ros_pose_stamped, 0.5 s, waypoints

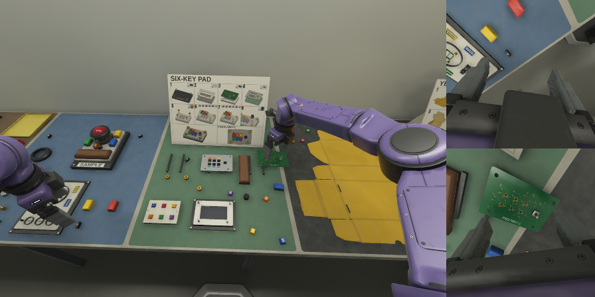R 631 -204 61, -2 -1 -100, 60 -80 -1, 94. L 335 439 153, 0 0 -100, -77 -64 0, 94. Base. Camera 129 2 636, 66 1 -75, 2 -100 0
right_pose: {position: {x: 0.6307, y: -0.2040, z: 0.0613}, orientation: {x: 0.948, y: 0.319, z: -0.013, w: 0.002}}
right_gripper: {position: 0.0940}
left_pose: {position: {x: 0.3350, y: 0.4392, z: 0.1532}, orientation: {x: -0.906, y: 0.423, z: 0.000, w: 0.001}}
left_gripper: {position: 0.0939}
base: {forward: 0.0000, left: 0.0000, turn_left: 0.000}

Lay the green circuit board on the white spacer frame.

right_pose: {position: {x: 0.6313, y: -0.2026, z: 0.0507}, orientation: {x: 0.962, y: -0.273, z: -0.024, w: -0.010}}
left_pose: {position: {x: 0.3350, y: 0.4392, z: 0.1531}, orientation: {x: -0.906, y: 0.423, z: 0.000, w: 0.001}}
